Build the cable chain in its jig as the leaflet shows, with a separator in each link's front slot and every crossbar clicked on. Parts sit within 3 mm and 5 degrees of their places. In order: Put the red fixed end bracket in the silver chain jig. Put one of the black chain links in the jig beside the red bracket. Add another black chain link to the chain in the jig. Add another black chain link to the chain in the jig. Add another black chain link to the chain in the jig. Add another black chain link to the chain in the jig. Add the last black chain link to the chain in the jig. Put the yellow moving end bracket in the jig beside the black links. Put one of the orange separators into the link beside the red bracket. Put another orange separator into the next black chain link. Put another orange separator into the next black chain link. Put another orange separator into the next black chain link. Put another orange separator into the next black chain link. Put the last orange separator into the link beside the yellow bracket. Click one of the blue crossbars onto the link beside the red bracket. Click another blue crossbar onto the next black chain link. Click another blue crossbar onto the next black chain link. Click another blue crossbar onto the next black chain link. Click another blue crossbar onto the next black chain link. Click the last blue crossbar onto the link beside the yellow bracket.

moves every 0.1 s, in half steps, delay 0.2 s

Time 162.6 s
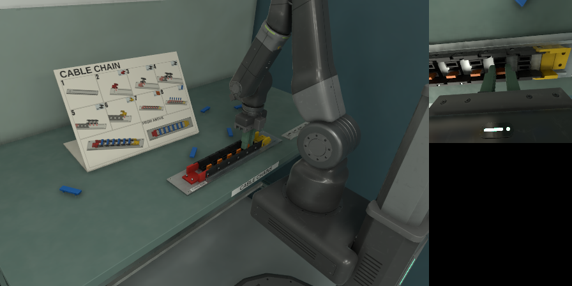C531 R539645483500600500569500573017e547500453

hold
hold
R501500498500500500513
hold
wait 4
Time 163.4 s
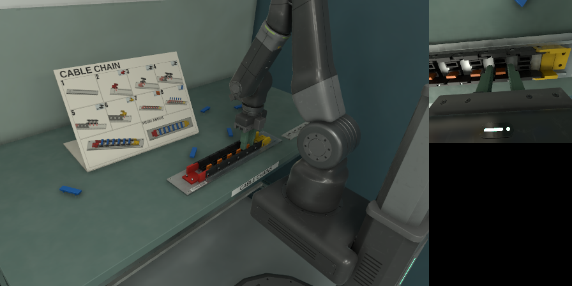C531 R539646483500600500569500573030e547500453

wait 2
R501490498
R503480500
R504462501
R509448508
R523446519
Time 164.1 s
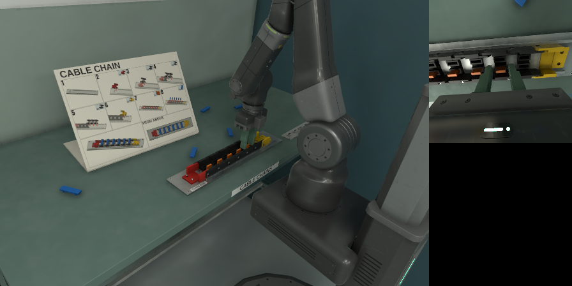C531 R539643483500600500569500573030e551498449

R540452533
R560466553
R577480567
R586492575
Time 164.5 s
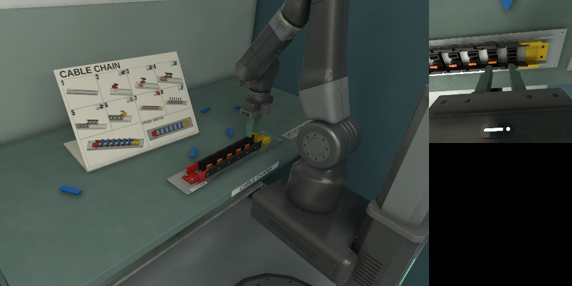C531 R545632489499600500569500573030e562494444

R589498580
R591500581
R594500581
R594500581
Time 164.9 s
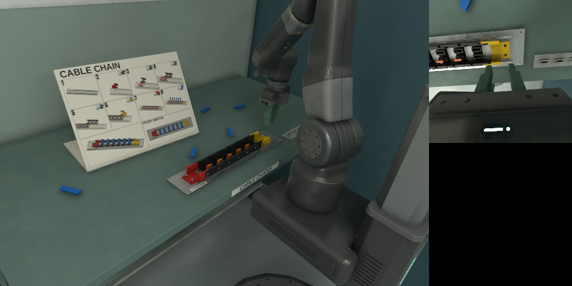C531 R563630505499600500569501573030e568496454

R592502580
R592502580
R592502580
R591504581
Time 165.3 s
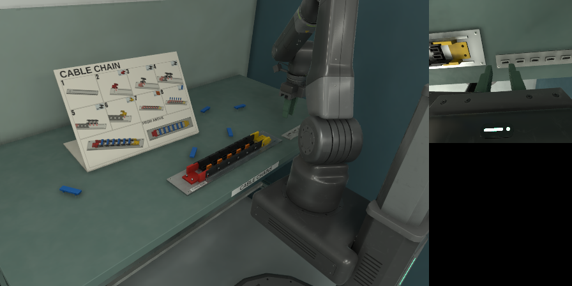C531 R583630522499600500569501573030e575500467

R591510581
R588520576
R581526571501502498500
R568526559
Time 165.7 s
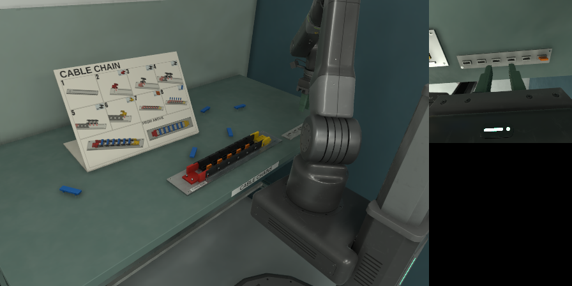C531 R602632540499600500569501573030e584508480

R552522546
R535514530
R521508518
R510504506
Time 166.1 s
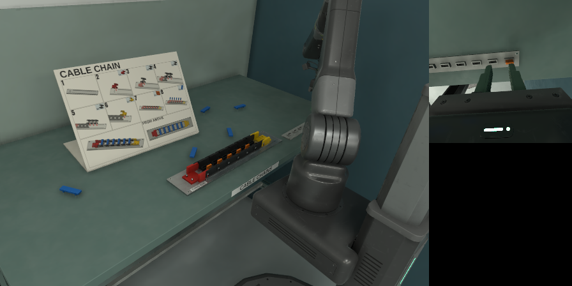C531 R616637553499600500569501572030e590515490

hold
hold
R498498499
hold
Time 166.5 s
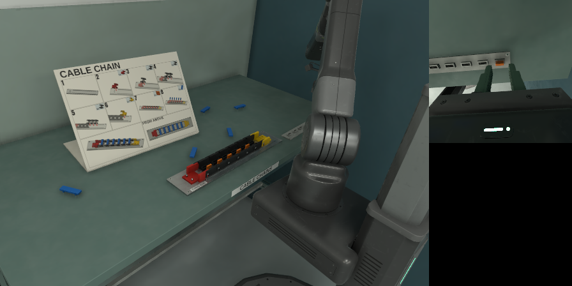C531 R618638554500600500569500572030e591516491

hold
hold
R497498497
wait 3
R500502497
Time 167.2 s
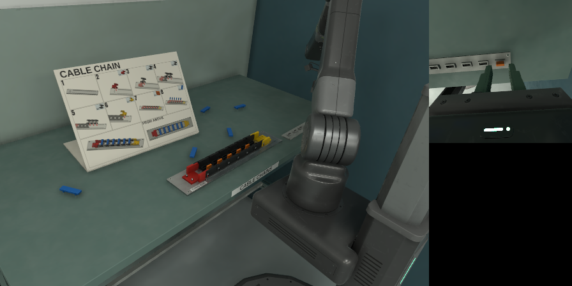C531 R617638554500600500569500572030e591516491

R500510497
R500518497
R498524496
R500528497
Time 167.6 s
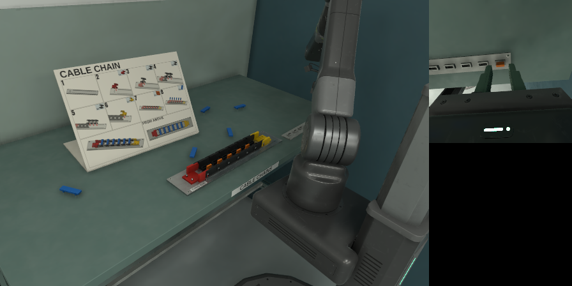C531 R617640554500600500569500572030e591517492

R500528497
R500520497
R498514499
hold
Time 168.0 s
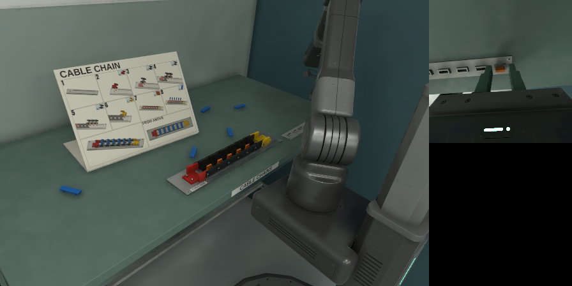C531 R617646554500600500569500572030e591520495

hold
R500498497500502500470
hold
R500498497
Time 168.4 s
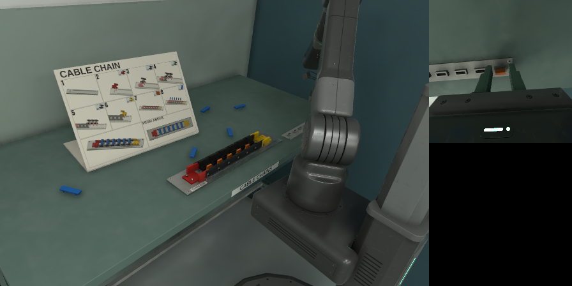C531 R617647554500600500570500572030e591520496

hold
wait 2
R500490497
R500478497
R497460495
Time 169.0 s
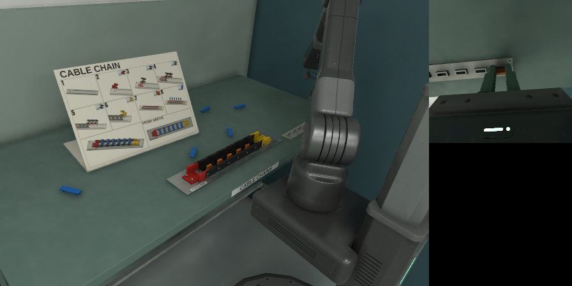C531 R617646554500600500570500571017e591520495

R491446489498500499500
R474442478497498497500
R456446463497500497500
R434458442495500493500
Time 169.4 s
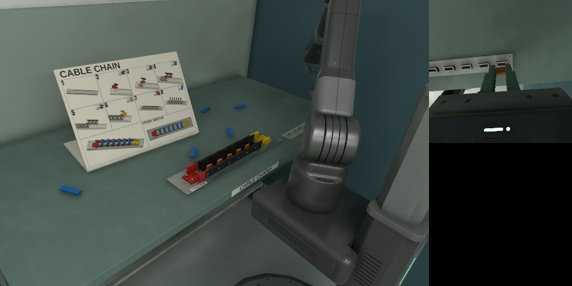C531 R616638552500600499570500571017e589514489

R418472426494500492500
R406486419492498494500
R402494415492500494500
R400498414491500492500
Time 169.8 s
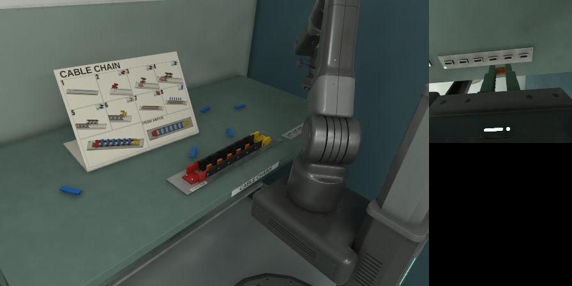C531 R601630539505600496570499572017e579505477

R401498412491500492500
R401500412492500494500
R399498412492500494500
R399498412490500494500
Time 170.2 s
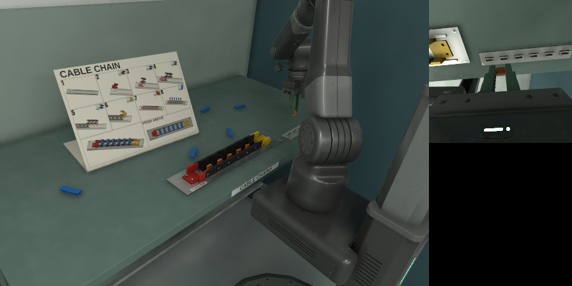C531 R580630521511599490570499572017e568500466

R402500415490500494500
R411504423491500495500
R422510432494500495500
R438520446494500498500
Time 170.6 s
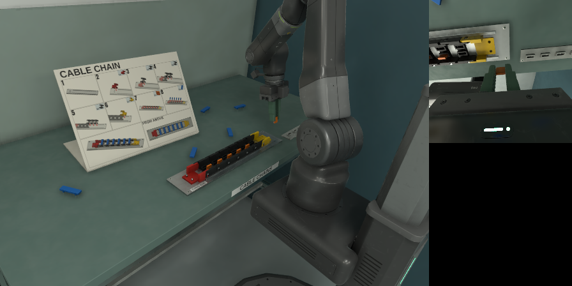C531 R559630503517597485569499572017e559498457

R455528460496500499500
R472534477
R486538488498500499500
R495534496
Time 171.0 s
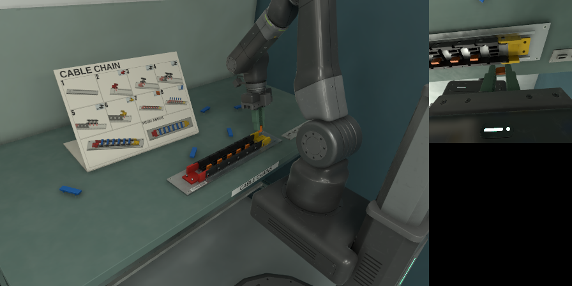C531 R548634492520596482569500572017e551500457

R498526499
R501516498
R501510498
hold
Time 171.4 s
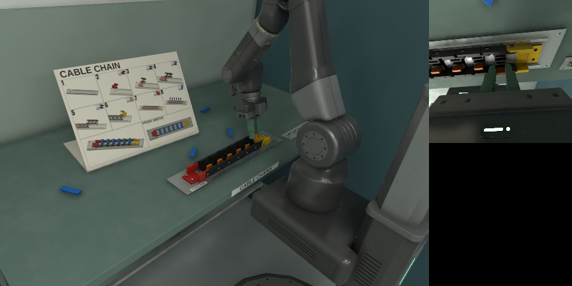C531 R546641492520596481569500572017e547503462

hold
hold
hold
hold
R503500500
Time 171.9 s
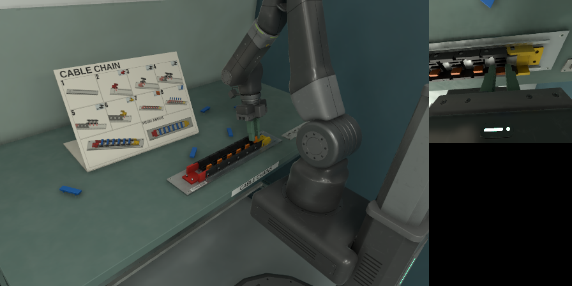C531 R546642492520596481569500572017e547504462

hold
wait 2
R501502498
R501504498
R501506498
